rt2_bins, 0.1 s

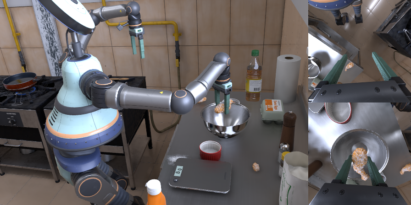R 526 -343 138, 6 4 -100, -4 100 4, 44. L 376 128 313, 0 0 -100, 0 100 0, 80. Camera -263 -1259 799, 40 80 -45, 87 -49 -9

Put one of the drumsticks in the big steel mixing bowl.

0 128 129 114 128 128 128 122 128 128 128 128 128 128 0
